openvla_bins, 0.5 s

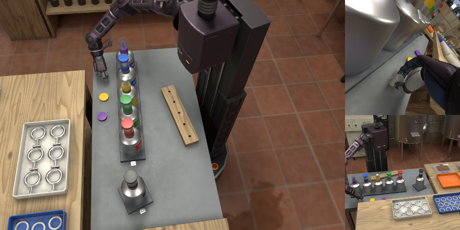R -361 -214 1543, -3 53 85, 29 82 -50, 16, tips 13 23 104, 20 53 105, 5 52 105, -8 34 54, -18 33 49. Base. Camera 1250, 4 -53 -85

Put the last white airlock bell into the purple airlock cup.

129 99 86 128 128 128 4 128 128 128 128 126 128 128 128 128 128 128 127 129 128 127 128 128 128
